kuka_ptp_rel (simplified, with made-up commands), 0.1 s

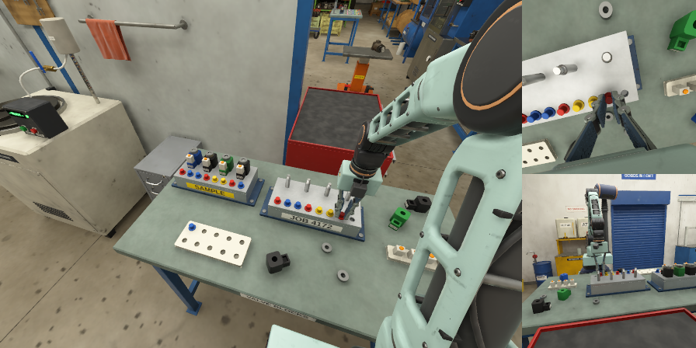R joints -6 20 -3 116 2 44 2, 451 25 96, 0 0 -100, 0 -100 0, 14. Torso joints 399. Base. Head 17 44. Camera -2 159 640, 69 21 -69, 29 -96 0

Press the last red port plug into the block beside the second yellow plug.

PTP_REL {A1 -0.14, A2 -0.46, A3 0.01, A4 0.03, A5 -0.06, A6 0.38, A7 0.20}
GRIP(6.7)
